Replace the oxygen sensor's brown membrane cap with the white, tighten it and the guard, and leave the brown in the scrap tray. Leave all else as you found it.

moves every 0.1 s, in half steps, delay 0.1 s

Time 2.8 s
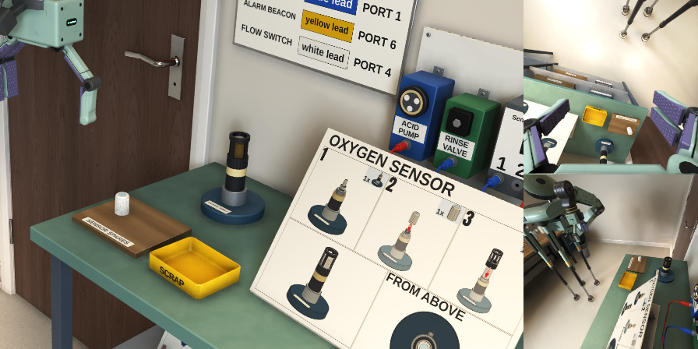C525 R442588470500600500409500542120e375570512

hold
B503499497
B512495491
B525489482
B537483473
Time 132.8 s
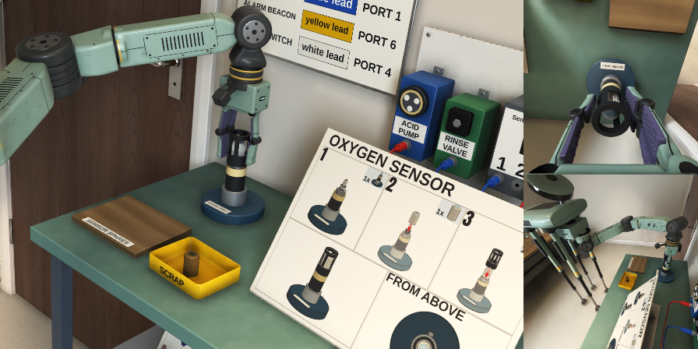C525 R506643583500600500418500557048e421601556

R499502498500406500500
R499502498500392500500
R500500500500390500500
R500500500500390500500
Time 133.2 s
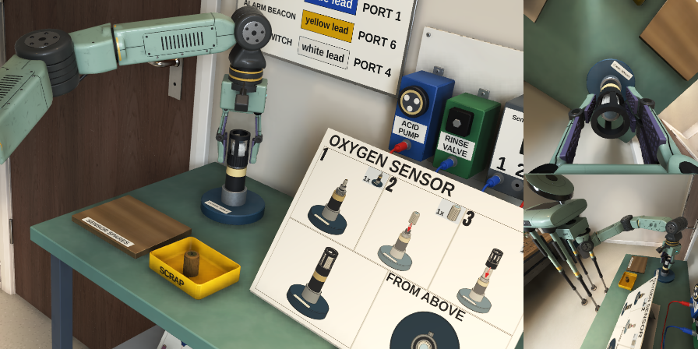C525 R505643582500600500400500495048e421599556

R500500500499390498500
R500500500499392498500
R498498501500394500500
R500500500500392500500
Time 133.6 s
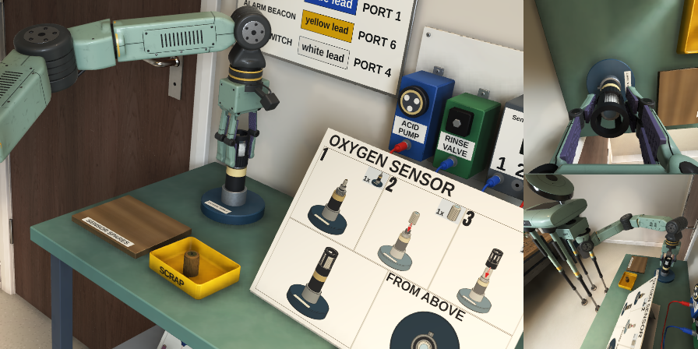C525 R505643582500600500434500425048e420597556

R500500500500390500500
R500500500500390500500
R500500500500392500500
R500498500500394500500
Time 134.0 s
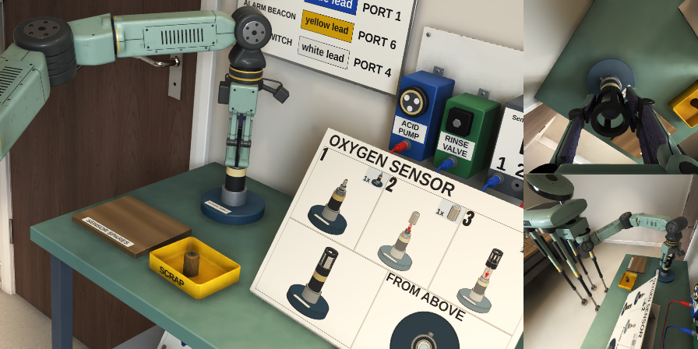C525 R505643582500600500508500400048e420594555

R501498502500392500500
R500500500499390498500
R500500500500392500500
R500500500500390500500
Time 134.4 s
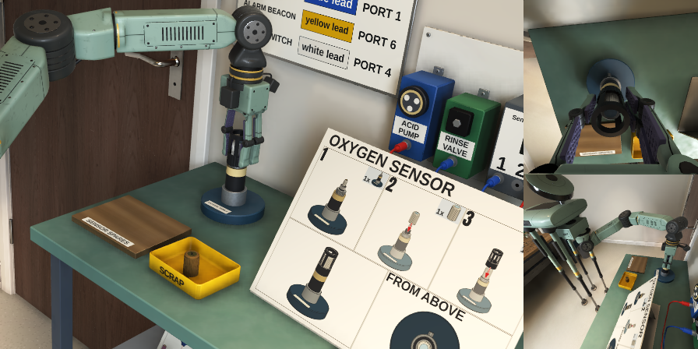C525 R505643583500600500577500436048e420591554

R500500500500390500500
R498500501500390500500
R500498500500390500500e500502500
R502498499500394500500
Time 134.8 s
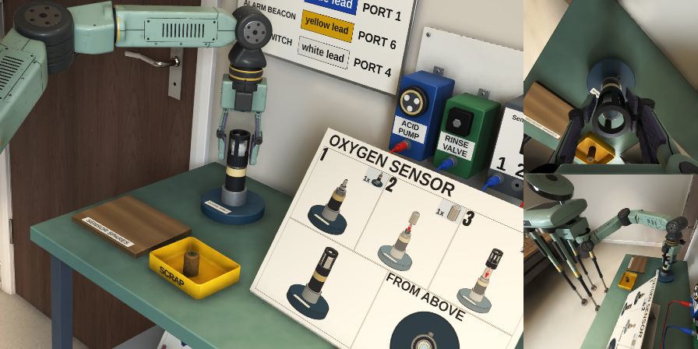C525 R505643583500600500599500511048e420588552

R500500500500392500500
R498500501500392500500e500498500
R500500500500408500500e497514505
R500502500500450500500
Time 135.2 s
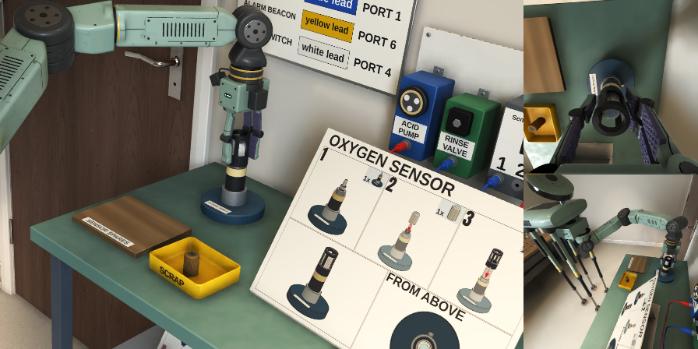C525 R505642583500600500563500578048e421587552

R500502500500484500500
hold
R500500500500500500460
R501500502500502500460
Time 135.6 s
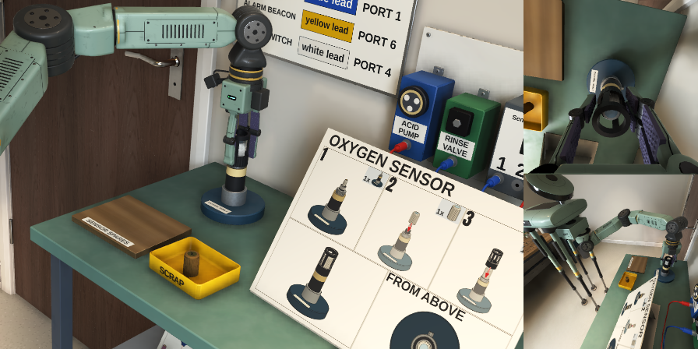C525 R505643583500600500551500586048e420589553

R500500500500502500460
R500500500500500500460
R500500500500500500490
R500500500500500500490
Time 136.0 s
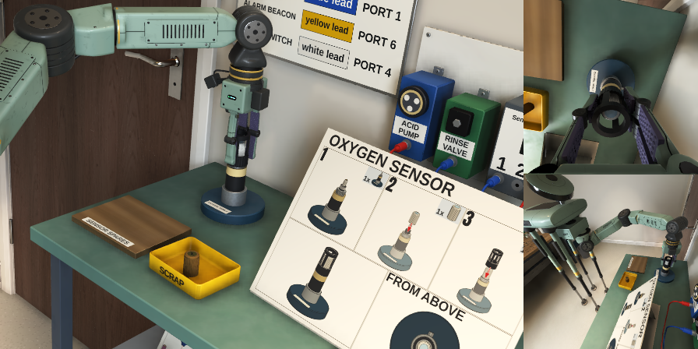C525 R505643583500600500551500586041e420589553

R500500500500500500490
hold
R500500500500516500500
R500500500500558500500
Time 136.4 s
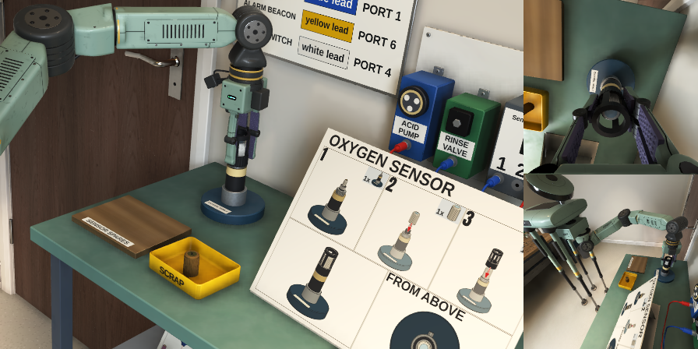C525 R505643583500600500552500585040e420589553

R500500500500592500500
R500500500500604500500
R500500500500606500500
R500500500500608500500
